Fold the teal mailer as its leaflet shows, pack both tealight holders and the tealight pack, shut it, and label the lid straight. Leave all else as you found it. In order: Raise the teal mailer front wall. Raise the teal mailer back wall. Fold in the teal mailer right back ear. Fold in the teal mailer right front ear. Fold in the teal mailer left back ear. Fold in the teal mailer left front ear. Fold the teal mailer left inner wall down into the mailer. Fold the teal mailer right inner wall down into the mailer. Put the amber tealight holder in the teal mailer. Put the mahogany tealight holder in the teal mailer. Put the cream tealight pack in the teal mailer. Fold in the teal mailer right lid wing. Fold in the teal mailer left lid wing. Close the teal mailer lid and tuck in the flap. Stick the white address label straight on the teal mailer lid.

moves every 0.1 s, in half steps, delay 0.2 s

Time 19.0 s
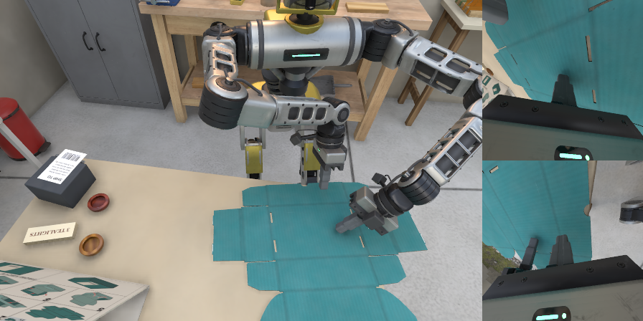C549 R558660361502593463494537593000e493585360 L567667335442582497574550456012e648597385

R499492508548500502500 L566446500533490535500
R501492512560500503500 L556460499540488545500
R501494512567500504500 L550466496542488549500e505532510
R499500512567500504500 L552466496544488550500
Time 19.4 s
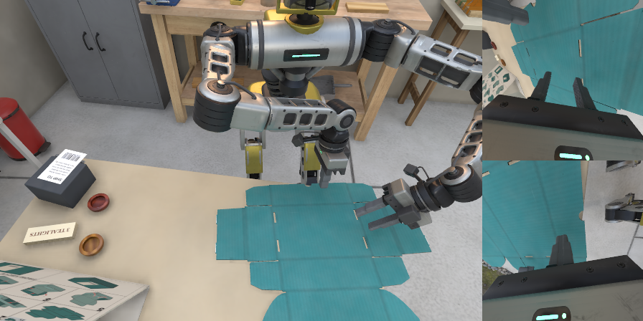C549 R558659363501599489494511599000e488589359 L581656335427568506564571471044e656601393

R499504512567500504500 L552466494544486550500
R499506512567498504500 L552468494544486548500
R501510512567498504500 L551466492544488548500
R501514508566500502500 L549466492540488547500
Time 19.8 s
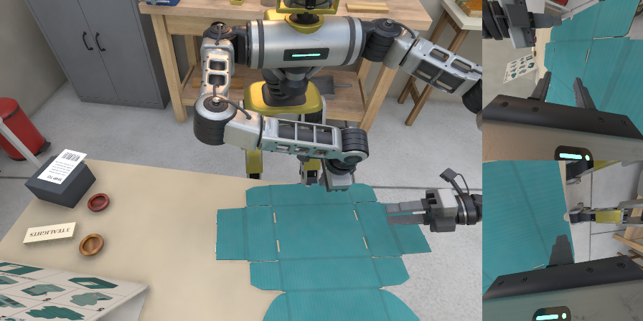C549 R558659365497592539494461592000e491600359 L592648334407533515534594503044e655609394

R500516502558500503500 L538480493531490536500
R499514494549500504500 L522494494522494524500
R499514492543500504500 L508504495515496517500
R499512494532500503500e574510524 L498514496509498509500
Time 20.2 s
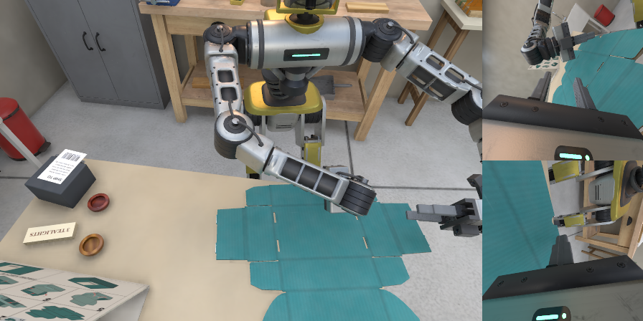C549 R558661367495568573495427568000e499610361 L601643332401503512506596528044e652614393

R500508496518500502500e563484515 L490522499
R501496492502502502500e528464502 L488520499
R500480500490502499500e476442480 L492512501
R497468508482500498500
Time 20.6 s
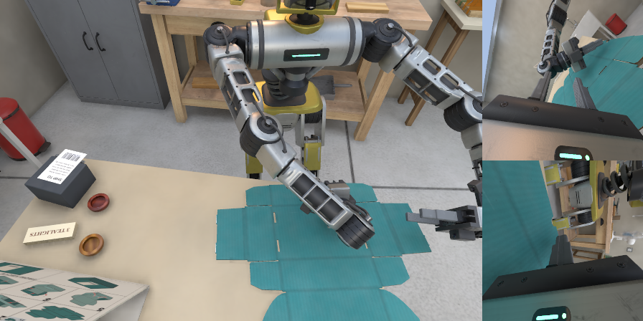C549 R558663365494548588497412547000e515611366 L601646332401494510498593536044e649619391

R495456512474500498500
R497442514466502499500 L500502500
R498430518460502497500
R496422520456500498500
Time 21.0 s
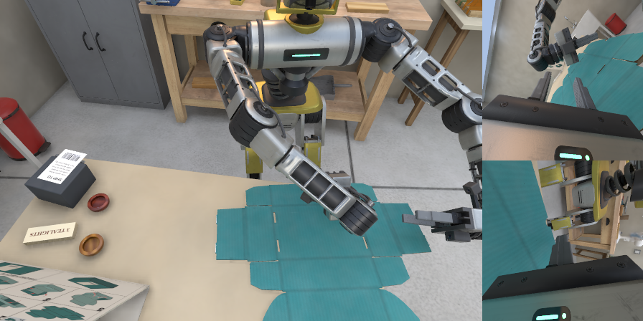C549 R558655367495561579496421561000e503592360 L601647332401494510498593536044e648619391

R494418523454500498500e458376522
R494418521453500496500e463378535
R494416521453498496500
R496416518454498498500
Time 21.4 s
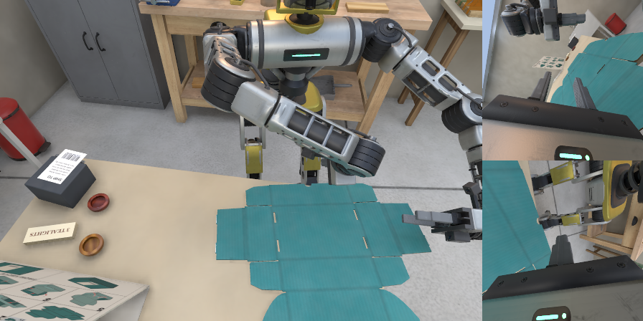C549 R557638371497584554495446584000e493566365 L600647332401494510498593536044e648619391

R496420518458500498500
R495436514466500499500
R497456508476500500500
R500480504
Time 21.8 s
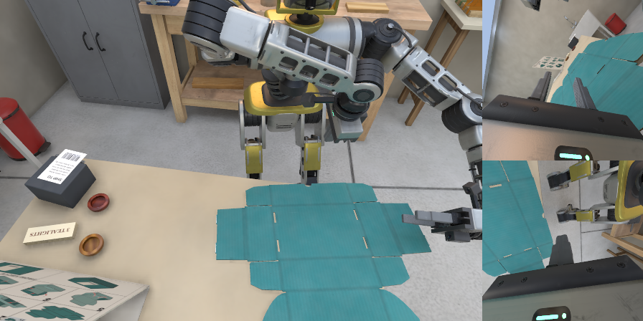C549 R556621375499597523493477597000e488547376 L600647332401494510498593535044e648619391

R500496500498500500500
hold
hold
hold
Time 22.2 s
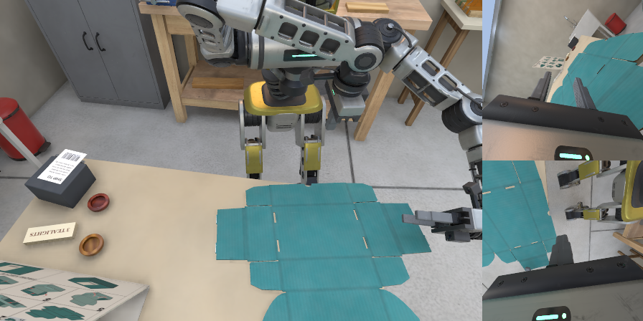C549 R556617376499599515494485599000e487544378 L600647332401494510498593536044e648619391

R506526498490500499540 L479486514
R510548495480500498500 L462476529
R508536499484500499500e509510491 L472480524
Re491536469
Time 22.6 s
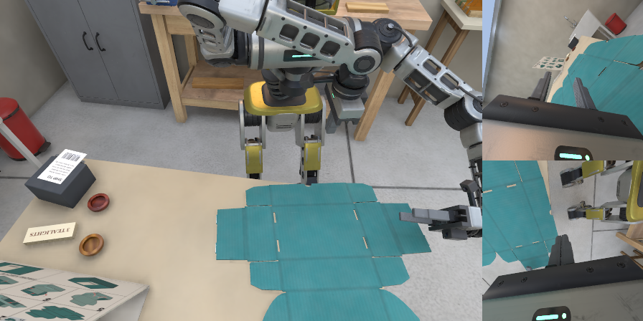C549 R557622375500600508494492599031e489544379 L596644335401494510498593535044e653617395

Re482556455
Re482562455
Re487566459
Re491568463
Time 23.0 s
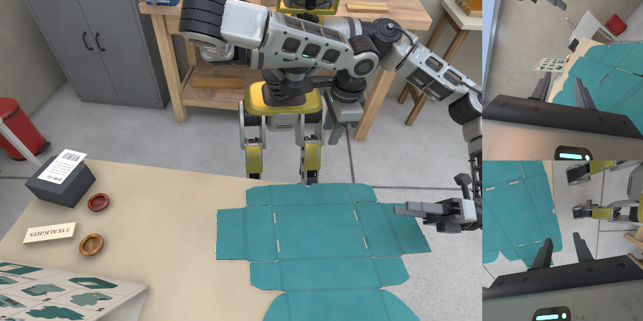C549 R557624375500600506494494600040e487554371 L595643336401494510498593535044e654617396

Re495570466
Re501572470
Re506576473
Re510580477
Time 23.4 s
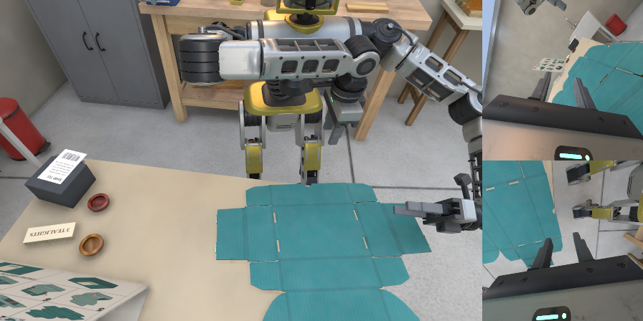C549 R557623375500600506494494600040e486565365 L595643336401494510498593535044e654617396

R502512498494500501500e513572483 L494502502498500498460
R511556493476502500500e519550490 L474504506487504487460
R521598490458502498500 L455510510476508472465
R525616490450502498500 L446522505462512459500
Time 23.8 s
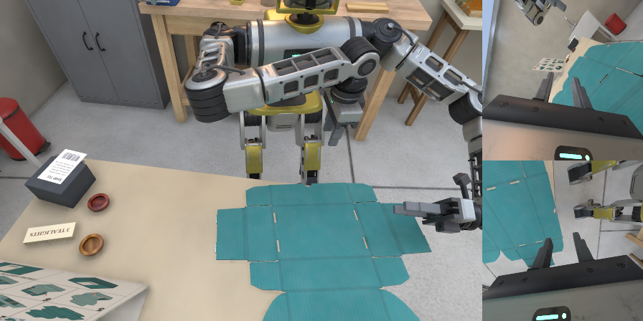C549 R558629375500600498495502600040e489584360 L593644336401498511502595532005e654616396

R525614490450502496500 L448534496456514452500
R523608490453500496500 L449538490454516450500e490456473
R519598490460500497500 L451538490453516448500
R511582489474502498500 L455536488451516448500
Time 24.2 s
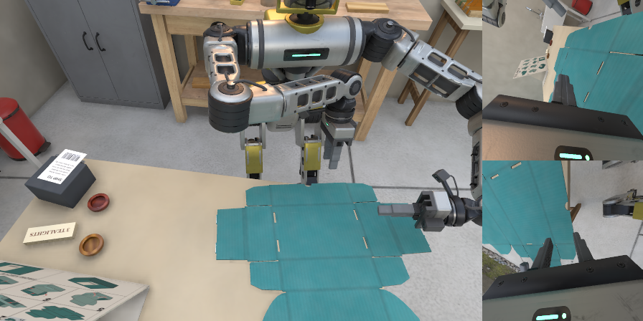C549 R564653373501593463496537593040e500589360 L581650336408535516536593500000e654608392

R507566487488500499500 L455536488451516448500
R503552488 L457534486454514450500
R499540490 L463534485460512455500
R500522496 L475540490471510470500
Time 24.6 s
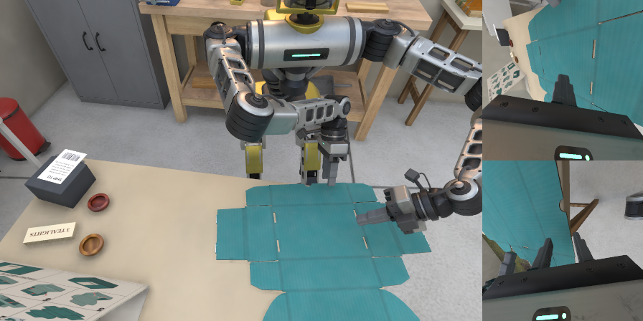C549 R565668370502587451496549587040e506597361 L571658333430572506566567465000e650598386

L486546495485506483500
L496548498493502493500
L500540498
L502524500
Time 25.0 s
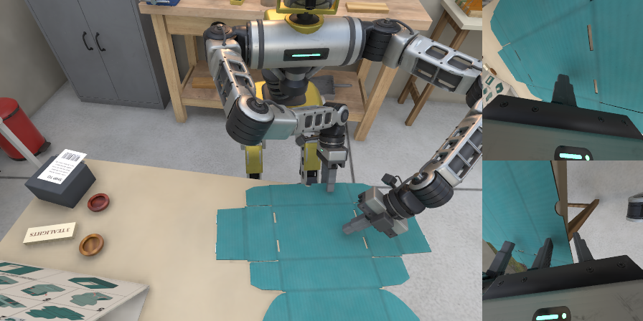C549 R565671369502587451496549587040e506598361 L567667332442582498573550453000e645597382

hold
hold
R500500498
R499502488504502500500
R500502478508502499500
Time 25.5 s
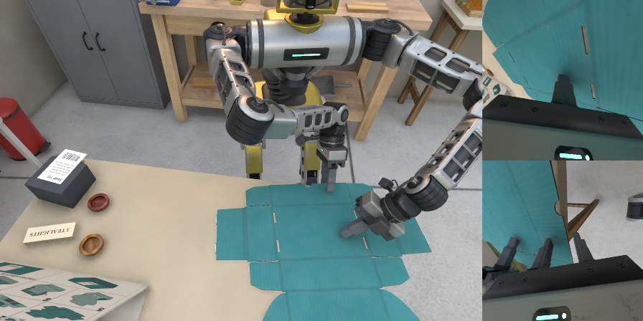C549 R565671370502587451496549587040e506598361 L568669332442581497572550452000e645598382

R500488482
R499472490
R501464490500500500500 L500512502
R501464486
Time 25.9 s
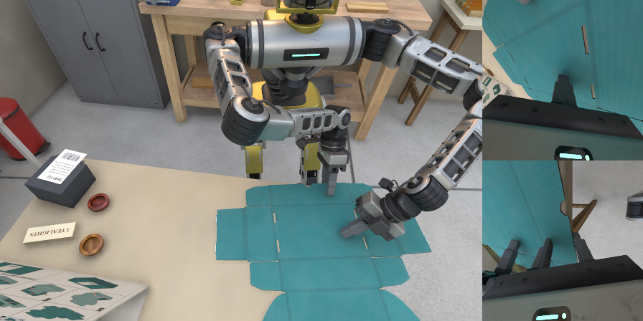C549 R565670367502589455497545589040e503596361 L568669332442581497572550452000e645598382

R500464482
R500466478
R502468474
R501470470
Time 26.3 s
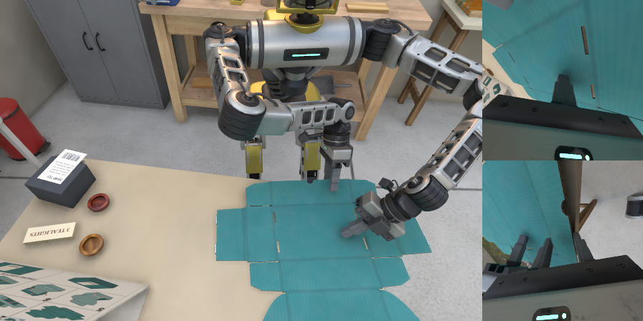C549 R565663365502589455497545589041e501592360 L567669331442581497572550452000e645598382

R503474468
R503480466
R501498470
R500514478
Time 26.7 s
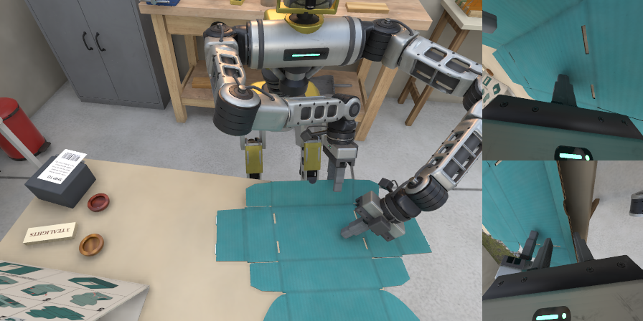C549 R566657360502589455497545589041e499589360 L567669331442581497573550452000e645598382

R499514486
hold
hold
hold
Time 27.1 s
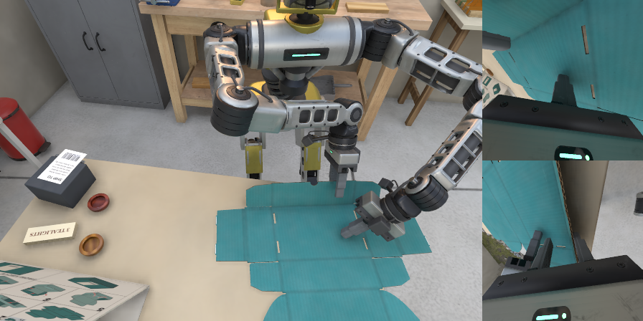C549 R566658356502589455497545589041e498590360 L567669331442581497572550452000e645598382

R499508506510500501483
R497514516518498500460
R497512512
R498506500504500500500
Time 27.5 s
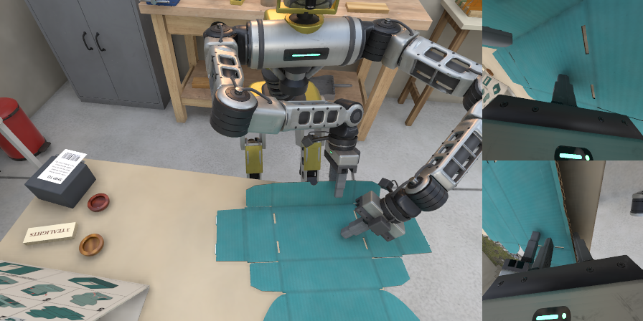C549 R565660359502592461496539592008e497592359 L567669331442581497572550452000e645598382

hold
hold
hold
L518492504504500498540
R498504500504500502500 L539470507504500500540
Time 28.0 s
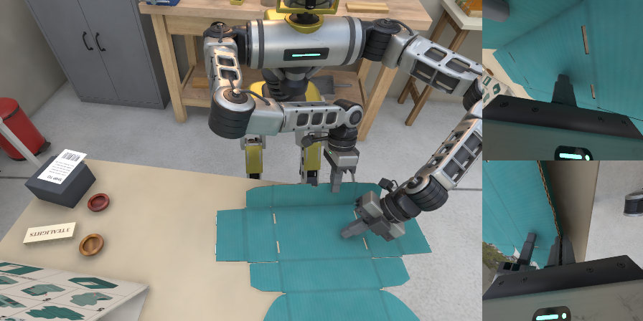C549 R565660359502593462496538592003e497592359 L567669331442581497572550452000e645598382

R496502504518500502500 L565452505513496509535
R493498513538500503500 L573440504522492524500
R492496521556500503500 L562444503533490537500
R492496525569500504500 L550458504542488545500
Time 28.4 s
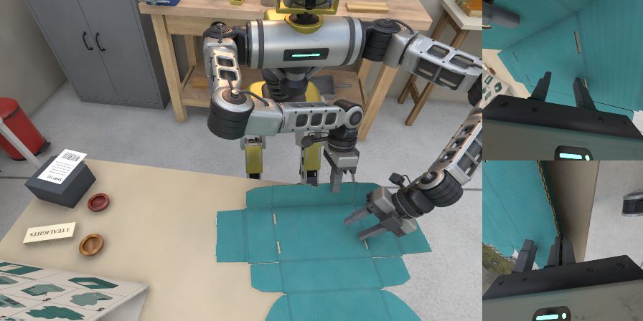C549 R565659359502595470495530595003e494593359 L577661332438579501571556457044e652597389

R492500523575498504500 L546466502544486548500
R492504525575498504500 L546466500544484548500
R492508525575498504500 L546466500544486548500
R494510521573498504500 L546466498544486548500
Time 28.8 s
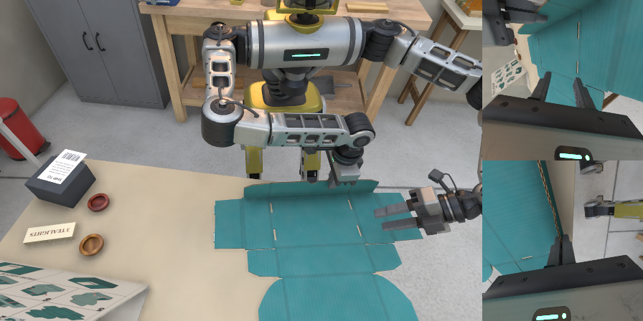C549 R563659364499598519494481598003e492601359 L588652333416552513550585485044e654605392

R497514512569500504500 L546468498542486547500
R498516502565500505500 L546468496540488543500
R498514494552500504500 L536480495535490537500
R499510492538500501500 L522496496529492530500
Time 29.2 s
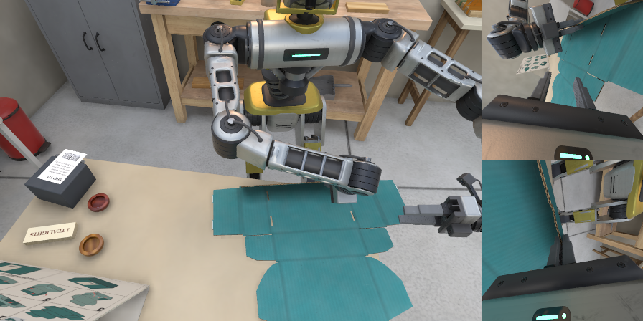C549 R562661367496575566495434575003e502612362 L598644332402514514517597519044e652613392

R500492498512500501500 L502514498518494519500
R497470506488500499500 L486526499
R495444512470500499500 L486522499
R495426516458502498500
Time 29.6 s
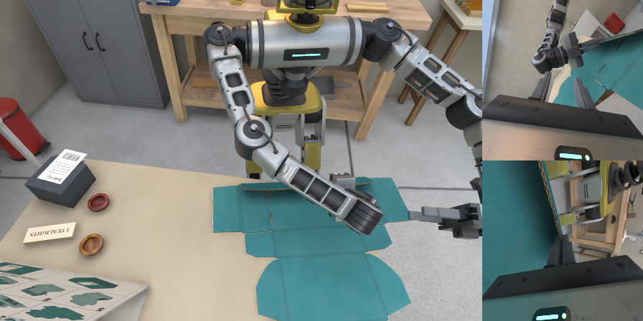C549 R562660366495561579495421561003e505613363 L602645332401494509497593536044e649619392

R494418519453500496500
R494418519454500498500
R495418516454500498500
R495418516454500498500
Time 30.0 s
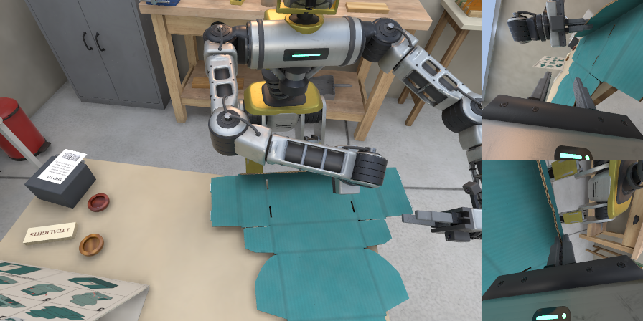C549 R561645370497583555494445583003e492598359 L600647332401494510498593536044e649619391

R495416516453500496500
R495418514456500498500
R495430512464500499500
R497448510472498498500
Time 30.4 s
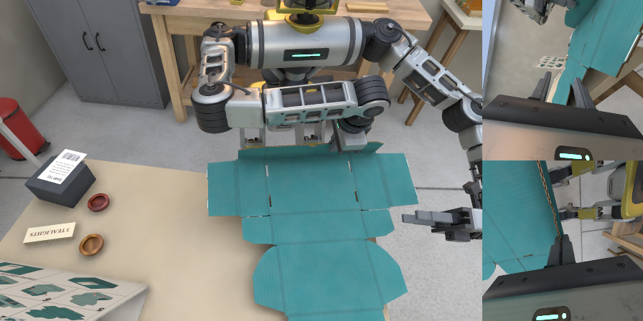C549 R560627374499597522494478597003e489581360 L600647332401494510498593536044e649619391

R498472504484498499500
R500490500
hold
R500500500
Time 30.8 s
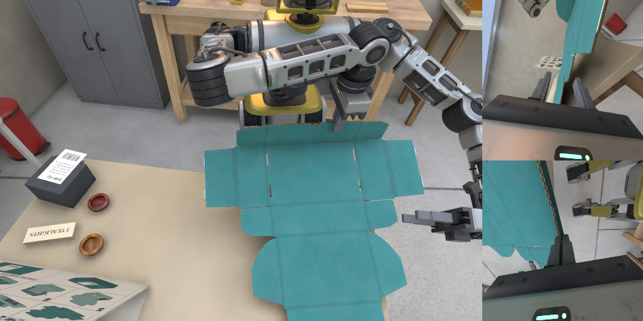C549 R559617375500600505493495600003e489574362 L600647332401494510498593536044e649619391

hold
hold
L481512494502500502500
L461524487504500502500e474510482
L441524489
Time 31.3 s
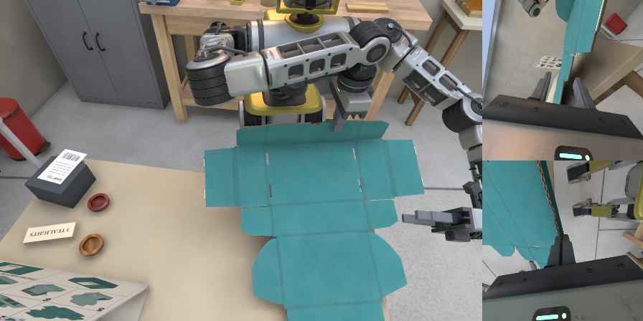C549 R559617375500600505493495600003e489574362 L599647331401493509497593536044e648620391

L431514494502498500500
L424506500
L426498504
L438496505
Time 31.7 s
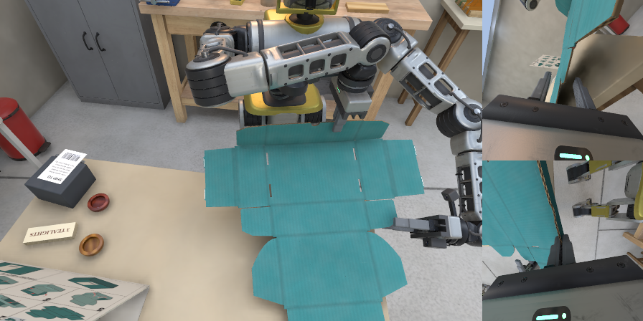C549 R559617375500600505493495600003e489574362 L585651330401493509497592538044e645622389

L456498504500500500460
L476500502500500500460
L492500501500500500471
hold
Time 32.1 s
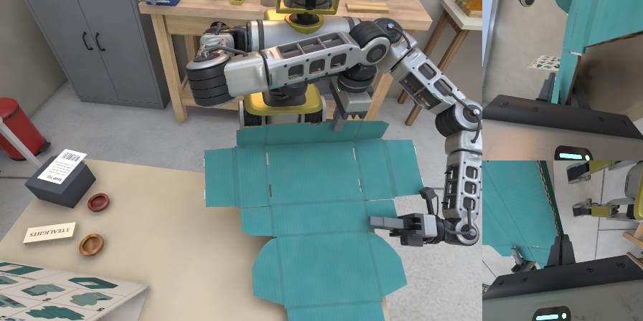C549 R559617375500600505493495600003e489574362 L575650331401493509497592538002e644622388

R500500500500500500528
hold
hold
hold
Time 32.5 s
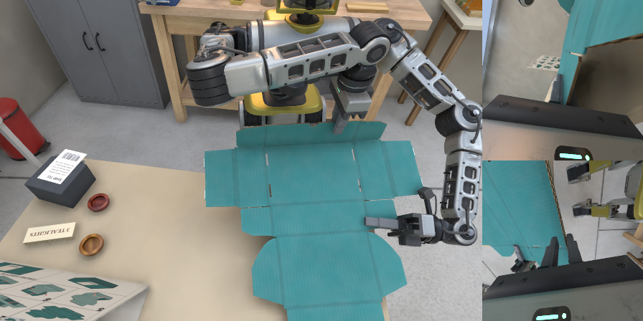C549 R559617375500600505493495600031e489574362 L575650331401493509497593538002e644622388

R500496500
R500474498
R498452496500500500470
R477452488e479470510 L501502490490500499500
R452468476e449466514 L502504480476500498500
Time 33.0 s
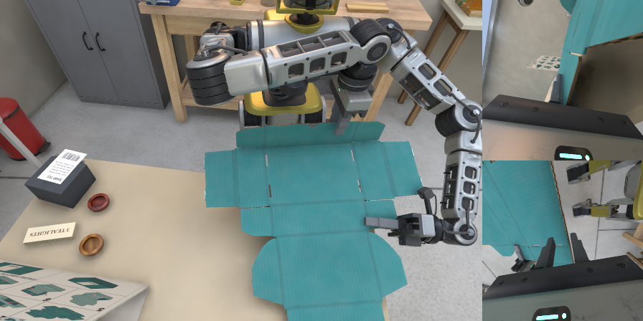C549 R559613375500600505493495600025e489571362 L575650330401493509497593538002e644622388

R423486462e421484513 L502504472462500497500
R404500456 L503506470452500498500
R391510451e395518517 L505508469448500496500
R389512449e396506531 L504508472450500496500
